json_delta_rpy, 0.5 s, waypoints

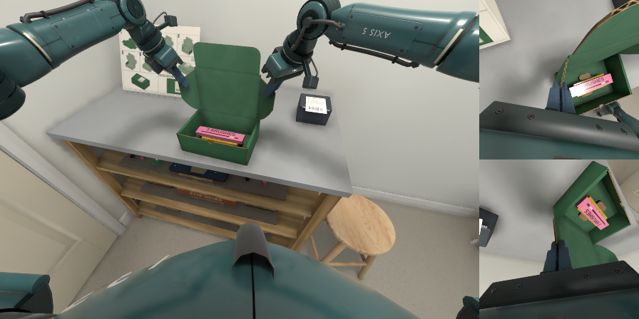R 611 -56 190, 35 32 -88, -64 76 2, 2. L 663 211 189, 31 -33 -89, -71 -71 1, 2. Base. Head 3 47. Camera 108 4 436, 68 4 -73, 5 -100 0

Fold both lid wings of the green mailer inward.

{"right": {"position": {"x": -17.3, "y": 31.3, "z": -4.7}, "rotation": {"roll": 0.3, "pitch": -2.4, "yaw": -41.2}, "grip": 0.00}, "left": {"position": {"x": -17.8, "y": -14.1, "z": -3.2}, "rotation": {"roll": -1.2, "pitch": -2.4, "yaw": 25.5}, "grip": 0.00}, "base": {"forward": 0.6, "left": 0.1, "turn_left": 0.0}}
